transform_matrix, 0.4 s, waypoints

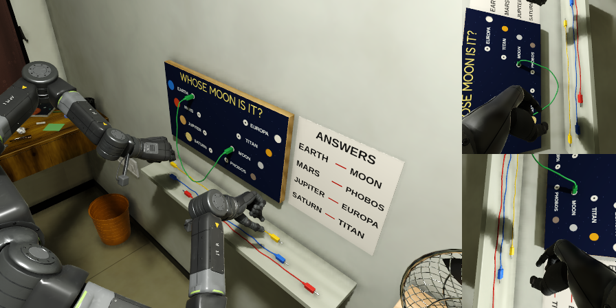R 571 -253 968, 47 -52 -71, 76 65 3, 11, tips 15 28 125, 15 65 126, 6 43 73, -10 41 66, -22 40 59. L 522 136 1005, 49 48 -73, -75 65 -9, 12, tips 15 -28 125, 15 -66 125, 6 -44 74, -10 -40 66, -21 -39 60. Base. Camera 17 -720 1695, 57 60 -57, 73 -68 0
right matrix: -0.449 0.760 0.470 0.571 0.554 0.649 -0.521 -0.253 -0.701 0.027 -0.712 0.968; gripper: 0.011; thumb: 0.015 0.028 0.125; index: 0.015 0.065 0.126; middle: 0.006 0.043 0.073; ring: -0.010 0.041 0.066; little: -0.022 0.040 0.059
left matrix: -0.430 -0.755 0.495 0.522 -0.590 0.650 0.479 0.136 -0.683 -0.086 -0.725 1.005; gripper: 0.012; thumb: 0.015 -0.028 0.125; index: 0.015 -0.066 0.125; middle: 0.006 -0.044 0.074; ring: -0.010 -0.040 0.066; little: -0.021 -0.039 0.060
base: 0.000 0.000 0.000

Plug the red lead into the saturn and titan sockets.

right matrix: -0.164 0.961 0.222 0.575 0.686 0.273 -0.675 -0.364 -0.709 0.042 -0.704 0.906; gripper: 0.010; thumb: 0.015 0.029 0.125; middle: 0.006 0.043 0.074; little: -0.021 0.039 0.060
left matrix: -0.151 -0.962 0.228 0.530 -0.700 0.267 0.662 0.114 -0.698 -0.060 -0.714 0.892; thumb: 0.015 -0.029 0.125; middle: 0.006 -0.043 0.074
